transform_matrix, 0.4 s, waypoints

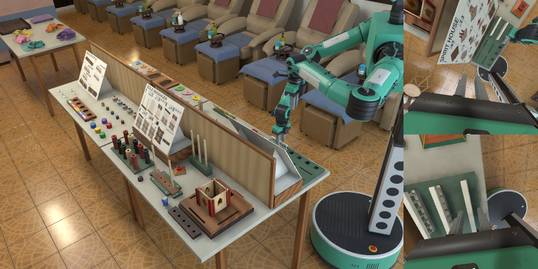R 535 59 875, -1 0 -100, -57 -82 1, 32. L 453 369 1311, -1 -1 -100, -30 -95 1, 20. Base. Camera 333 1839 2166, 30 -76 -57, -94 -33 -7
right matrix: 0.824 -0.567 -0.005 0.535 -0.567 -0.824 -0.004 0.059 -0.002 0.006 -1.000 0.875; gripper: 0.032
left matrix: 0.954 -0.298 -0.007 0.453 -0.298 -0.954 -0.005 0.369 -0.005 0.007 -1.000 1.311; gripper: 0.020
base: 0.000 0.000 0.000

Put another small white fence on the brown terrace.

right matrix: 0.824 -0.567 -0.004 0.536 -0.567 -0.824 -0.004 0.059 -0.001 0.005 -1.000 0.875; gripper: 0.006
left matrix: 0.954 -0.298 -0.006 0.453 -0.298 -0.954 -0.005 0.368 -0.004 0.006 -1.000 1.311
